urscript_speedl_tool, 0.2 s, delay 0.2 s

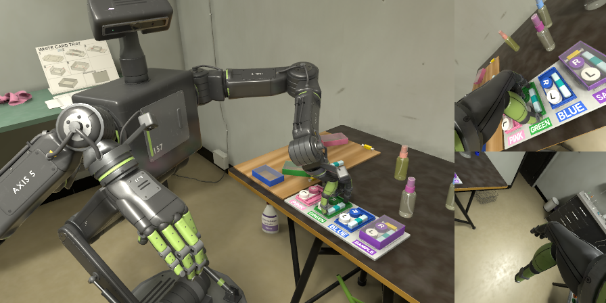R -119 372 428, 0 100 0, 85 0 -53, 96, tips 15 -12 123, 21 106 124, 4 106 125, -13 107 122, -28 104 102. L 251 586 814, 0 100 0, -84 1 -54, 46, tips 15 -5 125, 15 -88 126, 6 -44 74, -10 -41 63, -21 -38 58. Base. Camera 620, -4 44 90, 100 8 0

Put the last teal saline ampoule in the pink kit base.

speedl(in_tool([0.000, 0.000, 0.000, 0.00, 0.00, 0.00]), a=5) # right
rq_move(0) # right
set_thumb([0.000, 0.000, 0.000]) # right
set_index([0.000, 0.000, 0.000]) # right
set_middle([0.000, 0.000, 0.000]) # right
set_ring([0.000, 0.000, 0.000]) # right
set_little([0.000, 0.000, 0.000]) # right
speedl(in_tool([-0.013, -0.012, -0.075, 0.00, 0.00, 0.00]), a=5) # left
rq_move(126) # left
set_thumb([0.001, 0.010, 0.000]) # left
set_index([0.000, -0.012, 0.000]) # left
set_middle([0.000, 0.000, 0.000]) # left
set_ring([0.000, 0.000, 0.000]) # left
set_little([0.000, 0.000, 0.000]) # left
set_base([0.000, 0.000, 0.00])
